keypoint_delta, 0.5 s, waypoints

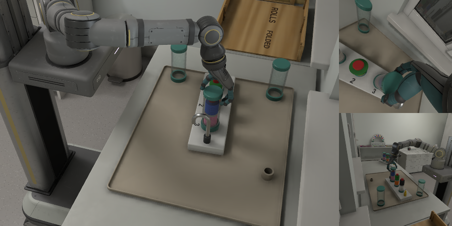R 126 797 888, -35 92 17, 83 39 -41, 58, tips 13 4 105, 20 75 106, 5 74 105. Base. Camera 969, 0 70 71, 100 0 0

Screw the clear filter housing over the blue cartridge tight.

R502503506508508474484494503t500519499i499491500m500491499 B500500500
